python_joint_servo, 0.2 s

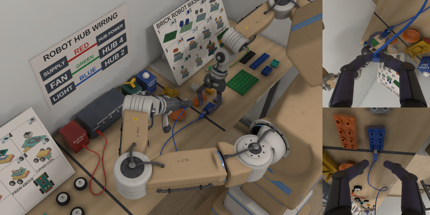R joints 103 1 -123 90 -36 13 -2, 377 9 59, -3 34 -94, -99 -10 0, 30, tips 0 -23 146, 0 23 147. L joints 94 62 -91 114 -47 32 21, 356 164 213, -4 -78 -62, 70 42 -58, 8, tips 0 12 145, 0 -12 146. Torso joints 488. Base. Camera -134 737 1152, 45 -42 -78, -69 -73 -1
right.servo_j([1.805, 0.020, -2.152, 1.577, -0.636, 0.227, -0.040])
right.gripper.move(0.030)
right.move_thumb(0.000, -0.023, 0.146)
right.move_index(0.000, 0.023, 0.147)
left.servo_j([1.644, 1.079, -1.584, 1.995, -0.816, 0.556, 0.361])
left.gripper.move(0.008)
left.move_thumb(0.000, 0.012, 0.145)
left.move_index(0.000, -0.012, 0.146)
torso.move(0.488)
base.move(0.000, 0.000, 0.000)

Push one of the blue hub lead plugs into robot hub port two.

right.servo_j([1.806, 0.022, -2.151, 1.583, -0.636, 0.220, -0.038])
left.servo_j([1.644, 1.077, -1.584, 1.995, -0.817, 0.556, 0.362])
left.gripper.move(0.000)
left.move_thumb(0.000, -0.011, 0.132)
left.move_index(0.000, 0.023, 0.125)
